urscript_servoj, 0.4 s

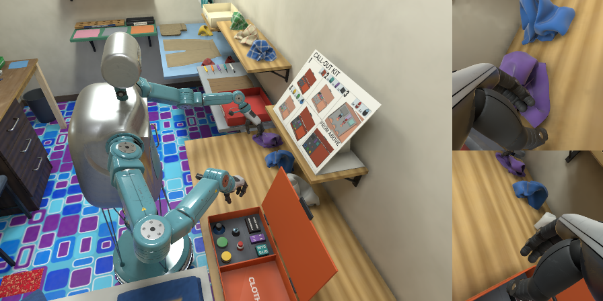R joints 76 81 -79 130 68 -49 21, 424 -274 148, 1 0 -100, 84 55 0, 39, tips 15 20 125, 21 74 125, 4 74 126. L joints 61 20 -33 46 60 -60 -38, 664 230 32, 0 0 -100, -77 64 0, 37, tips 15 -22 124, 21 -73 126, 4 -74 125. Torso joints 297. Base. Camera 234 -949 1012, 17 73 -66, 97 -23 0
servoj([1.3320, 1.4127, -1.3732, 2.2675, 1.1885, -0.8594, 0.3709]) # right
rq_move(150) # right
set_thumb([0.015, 0.020, 0.125]) # right
set_index([0.021, 0.074, 0.125]) # right
set_middle([0.004, 0.074, 0.126]) # right
servoj([1.0713, 0.3515, -0.5807, 0.8065, 1.0410, -1.0541, -0.6578]) # left
rq_move(158) # left
set_thumb([0.015, -0.022, 0.124]) # left
set_index([0.021, -0.073, 0.126]) # left
set_middle([0.004, -0.074, 0.125]) # left
set_torso([0.297])
set_base([0.000, 0.000, 0.0000])

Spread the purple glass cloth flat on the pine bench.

servoj([1.0646, 0.3324, -0.5764, 0.7537, 1.0466, -1.0189, -0.6978]) # left
rq_move(148) # left
set_thumb([0.015, -0.019, 0.124]) # left
set_index([0.021, -0.074, 0.126]) # left
set_base([0.000, 0.000, 0.0002])
